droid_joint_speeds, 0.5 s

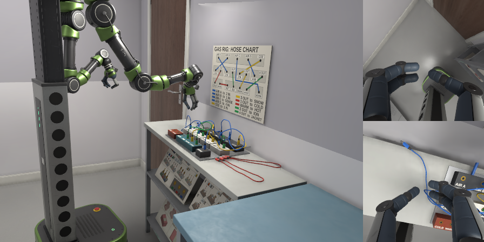R joints 7 27 77 40 -102 81, 653 -219 988, 18 -2 -98, 13 -99 4, 18, tips 0 -17 143, 12 18 145, -12 18 145. L joints 26 -14 141 27 -110 100, 359 341 1058, 11 33 -94, 48 -84 -24, 16, tips 0 17 130, 12 -16 131, -12 -16 130. Torso joints 743. Base. Camera -449 -1573 1334, 59 77 -24, 80 -60 3

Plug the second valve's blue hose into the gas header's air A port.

[0.03, 0.18, -0.61, -0.02, 0.21, -0.19, 0.85, 0.000, -0.011, 0.006, 0.000, 0.004, 0.004, 0.000, 0.005, 0.004, 0.00, 0.00, 0.00, 0.00, 0.00, 0.00, 0.87, 0.000, 0.000, 0.000, 0.000, 0.000, 0.000, 0.000, 0.000, 0.000, 0.000, 0.000, 0.000, 0.000]
